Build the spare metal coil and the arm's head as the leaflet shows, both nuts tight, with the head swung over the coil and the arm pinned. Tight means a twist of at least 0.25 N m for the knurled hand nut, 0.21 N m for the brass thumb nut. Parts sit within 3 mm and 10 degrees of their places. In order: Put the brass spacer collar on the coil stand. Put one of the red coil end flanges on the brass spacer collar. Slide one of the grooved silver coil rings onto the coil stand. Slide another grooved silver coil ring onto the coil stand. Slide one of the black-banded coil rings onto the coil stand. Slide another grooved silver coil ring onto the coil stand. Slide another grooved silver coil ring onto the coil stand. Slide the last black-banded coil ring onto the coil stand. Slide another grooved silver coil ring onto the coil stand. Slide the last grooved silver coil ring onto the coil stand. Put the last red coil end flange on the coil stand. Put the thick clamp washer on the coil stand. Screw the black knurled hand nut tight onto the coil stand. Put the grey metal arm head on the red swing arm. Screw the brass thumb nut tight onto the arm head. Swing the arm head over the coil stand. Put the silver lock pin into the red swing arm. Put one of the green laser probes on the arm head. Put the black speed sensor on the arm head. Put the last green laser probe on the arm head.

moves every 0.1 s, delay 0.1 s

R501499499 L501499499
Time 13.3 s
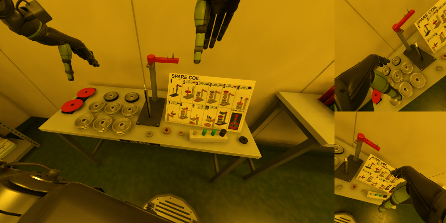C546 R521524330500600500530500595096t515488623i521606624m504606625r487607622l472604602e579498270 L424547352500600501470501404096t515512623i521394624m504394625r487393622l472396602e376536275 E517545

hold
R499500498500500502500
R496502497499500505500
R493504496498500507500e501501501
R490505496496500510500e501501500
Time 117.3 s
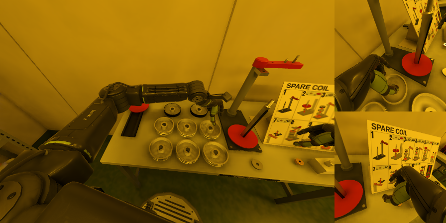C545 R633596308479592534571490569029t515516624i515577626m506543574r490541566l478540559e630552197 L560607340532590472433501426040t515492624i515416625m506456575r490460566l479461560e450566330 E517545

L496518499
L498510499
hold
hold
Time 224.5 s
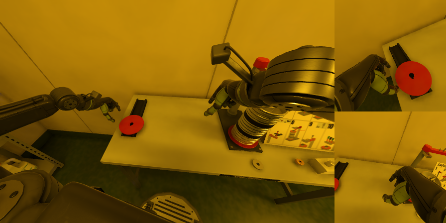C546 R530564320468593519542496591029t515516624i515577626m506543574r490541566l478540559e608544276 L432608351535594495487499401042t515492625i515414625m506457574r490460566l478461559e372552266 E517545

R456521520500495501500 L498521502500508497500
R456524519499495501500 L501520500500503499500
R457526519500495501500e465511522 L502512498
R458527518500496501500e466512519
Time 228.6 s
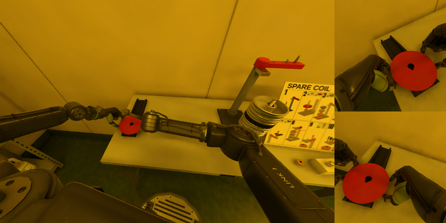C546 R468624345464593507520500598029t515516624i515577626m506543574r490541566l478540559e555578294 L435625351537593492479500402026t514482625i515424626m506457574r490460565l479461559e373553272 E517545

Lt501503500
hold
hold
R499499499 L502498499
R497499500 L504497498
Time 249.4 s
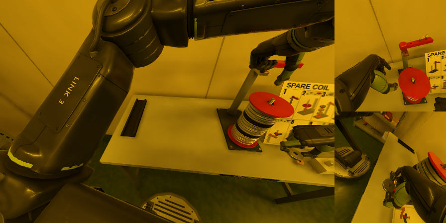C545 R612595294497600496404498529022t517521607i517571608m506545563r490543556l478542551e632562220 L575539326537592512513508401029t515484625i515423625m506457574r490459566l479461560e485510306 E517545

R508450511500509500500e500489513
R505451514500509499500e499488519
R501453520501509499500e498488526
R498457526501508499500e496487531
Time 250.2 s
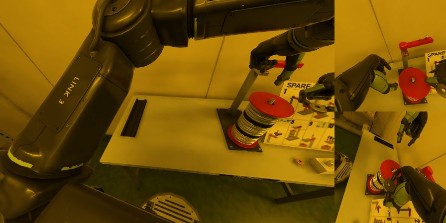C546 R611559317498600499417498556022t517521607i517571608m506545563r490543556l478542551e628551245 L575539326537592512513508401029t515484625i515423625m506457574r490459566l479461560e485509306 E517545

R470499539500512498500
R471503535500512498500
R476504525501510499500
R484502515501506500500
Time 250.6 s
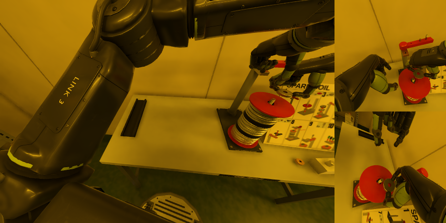C546 R600559331500600499427501568022t517521607i517571608m506545563r490543556l478542551e624550254 L575539325537592512513508401029t515484625i515423625m506457574r490459566l479461560e485509306 E517545

R492501506501503500500
R497500501
hold
hold
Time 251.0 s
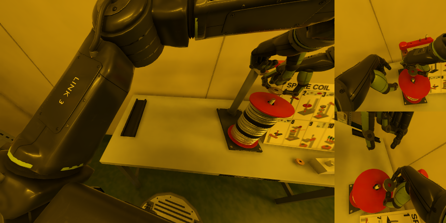C546 R598560334500600500430500571022t517521607i517571608m506545563r490543556l478542551e623550256 L575539325537592512513508401029t515484625i515423625m506457574r490459566l479461560e485509306 E517545

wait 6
R498499497
R497500495
R497500494
R497500494
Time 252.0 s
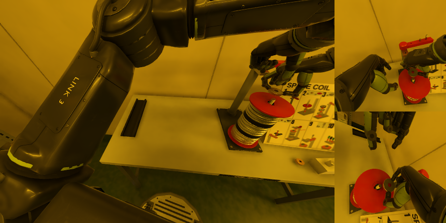C546 R597561333500600500430500571022t517521607i517571608m506545563r490543556l478542551e623551255 L575539325537592512513508401029t515484625i515423625m506457574r490459566l479461560e485509306 E517545

R496500494
R496500494
R497499494e503499493
R497499494
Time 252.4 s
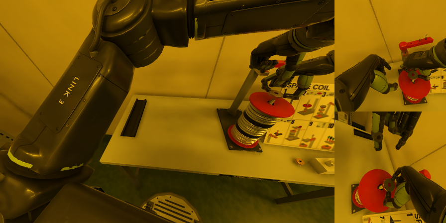C546 R596561331500600500430500571022t517521607i517571608m506545563r490543556l478542551e624552253 L575539325537592512513508401029t515484625i515423625m506457574r490459566l479461560e485509306 E517545

R497500494
R497500495
R498501496
R498503498
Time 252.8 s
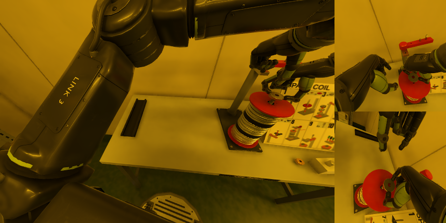C546 R596562329500600500430500571022t517521607i517571608m506545563r490543556l478542551e626552250 L575539325537592512513508401029t515484625i515423625m506457574r490459566l479461560e485509306 E517545

R499504499
R499504500
R498504500
R498505499
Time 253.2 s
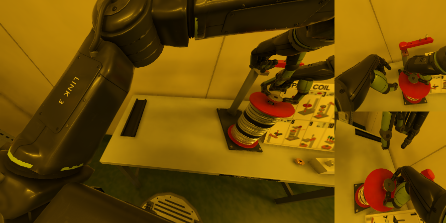C546 R596564328500600500430500571021t517522607i517571608m506545563r490543556l478542551e626553250 L575539325537592512513508401029t515484625i515423625m506457574r490459566l479461560e485509306 E517545

R499504499
R499504499
R499504499
R499504499
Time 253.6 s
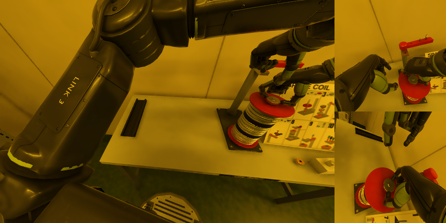C546 R596567328500600500430500571021t517522607i517571608m506545563r490543556l478542551e626554249 L575539325537592512513508401029t515484625i515423625m506457574r490459566l479461560e485509306 E517545

R499503499
R499498499
hold
hold
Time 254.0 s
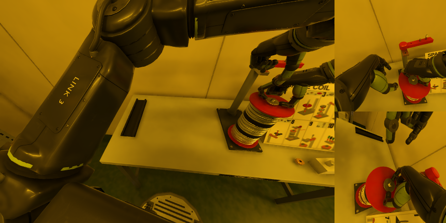C546 R596568328500600500430500571021t517522606i517571608m506545563r490543556l478542551e626554249 L575539325537592512513508401029t515484625i515423625m506457574r490459566l479461560e485509306 E517545

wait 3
Rt501505498 L497498499
Rt500502499i500497499 L486493498e488489498
Rt500499500i500501500 L474487497e476482500
Rt499497500i500502500 L461481496e467484504
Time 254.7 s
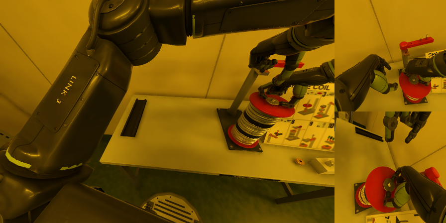C546 R596568328500600500430500571022t517522606i517572608m506545563r490543556l478542551e626554249 L571537325537592512513508401029t515484625i515423625m506457574r490459566l479461560e479505306 E517545

R498497500t498495500i500504500 L454478495e461487506
R498489499t499494501i499506499m500499503r500499502l500499502 L451477494e459489505
R500479497m500499507r500499504l500499503 L451476494e459490504
R506472488500502500500m500498507r500497505l501498506 L451476495e459492502
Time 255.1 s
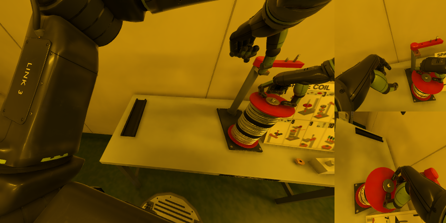C546 R596564328500600500430500571029t516516607i516577608m506544565r490542557l478541552e626552249 L552528323537592512513508401029t515484625i515423625m506457574r490459566l479461560e461500308 E517545

R512471478500503500500m500500506r500499506l501499504 L451477495e459494499
R518482468500504500500m500500505l500500503 L451477494e458495496
R522495461500504500500t500501500r500500504l500500502 L451477493e456491489
R523507458499504500500 L451476494e456492486
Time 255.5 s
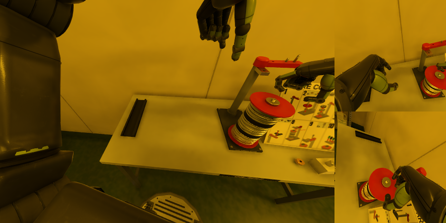C546 R601556320500600500433500574031t516515607i516579607m506543572r490540563l478540556e629550243 L533519322537592512513508401029t515484625i515423625m506457574r490459566l479461560e447498308 E517545

R522515460499504500500r500500502 L451476494e458497488
R521521463500504500500l500500501 L452478495e459498484
R520525465500504500500 L455480496e463499483
R519529467499504500500 L465484496e474502489
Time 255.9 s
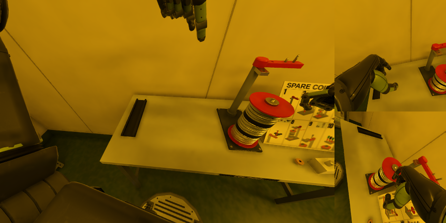C545 R612562302500600500438500578030t516516607i516579607m506543574r490540565l478540558e633553222 L512510320537592512513508401029t515484625i515423625m506457574r490459566l479461560e427496302 E517545

R517532470499504500500l501499501 L477489497e485502494
R516536473500504500500 L489494500
R515538475500504500500 L496497501
R513538478500504500500
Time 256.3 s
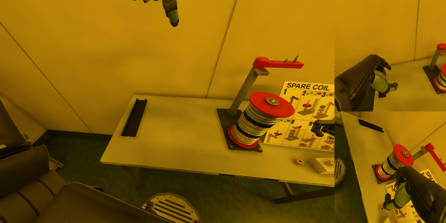C545 R621579287500600500443500582030t516516607i516579607m506543574r490540566l479539559e630551196 L502505319537592512513508401029t515484625i515423625m506457574r490459566l479461560e420496298 E517545

R510536482500503500500
R506527487500502500500
R504518491500502499500
R502508496
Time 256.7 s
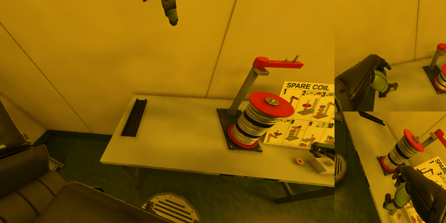C545 R625593280500600500447500585030t516516607i516579607m506543574r490540566l479539559e626548188 L502504319537592512513508401029t515484625i515423625m506457574r490459566l479461560e419497299 E517545

R500502499
hold
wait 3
R499499502 L499500501
hold
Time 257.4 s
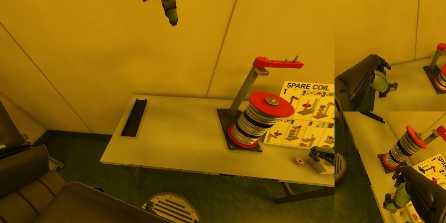C545 R626595279500600500447500585030t516516607i516579607m506543574r490540566l479539559e626548187 L502504319537592512513508401029t515484625i515423625m506457574r490459566l479461560e419496298 E517545

R500499501
L499500501
hold
R499498500
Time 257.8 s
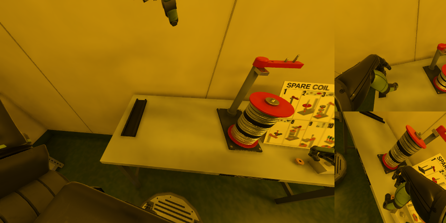C545 R626595280500600500447500585030t516516607i516579607m506543574r490540566l479539559e626548188 L502505319537592512513508401029t515484625i515423625m506457574r490459566l479461560e420497299 E517545

R499494500e500497500 L499495501e500495500
R499486501e500489500 L499486501e500487500
R499479501e500481501 L499479500e501480500
R499476500e500479500 L498476500e501478500
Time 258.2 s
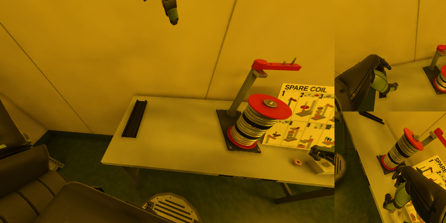C545 R626594280500600500447500585030t516516607i516579607m506543574r490540566l479539559e626548188 L502504319537592512513508401029t515484625i515423625m506457574r490459566l479461560e420496299 E517545

R499476500e500479500 L499477501e501478500
R499480500e500479500 L499481500e499480500
R499489500e500484500 L499489500e499486501
R499496500
